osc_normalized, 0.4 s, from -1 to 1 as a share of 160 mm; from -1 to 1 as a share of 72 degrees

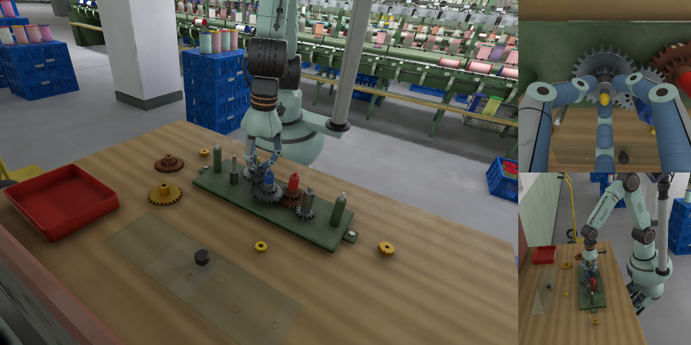R 335 150 84, 0 -1 -100, 49 87 -1, 18, tips 0 -17 146, 15 9 146, -15 9 146. Base. Camera 841 449 446, -72 -42 -55, -54 84 8

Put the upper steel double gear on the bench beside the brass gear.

[0.011, -0.003, 0.359, 0.000, 0.000, 0.000, 0.95, 0.000, 0.000, 0.000, 0.000, 0.000, 0.000, 0.000, 0.000, 0.000, 0.000, 0.000, 0.000]
